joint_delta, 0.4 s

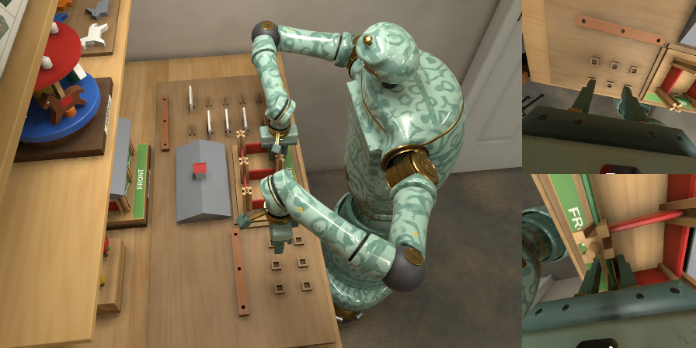R joints 110 19 -97 117 -116 99 -23, 388 -30 74, 2 0 -100, 100 0 2, 30. L joints 137 66 -107 111 151 -123 87, 442 338 205, 1 0 -100, -1 -100 0, 46. Torso joints 258. Base. Camera 540 874 1193, -7 -60 -80, -99 11 0

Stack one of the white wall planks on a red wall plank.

R538504527494538529476500
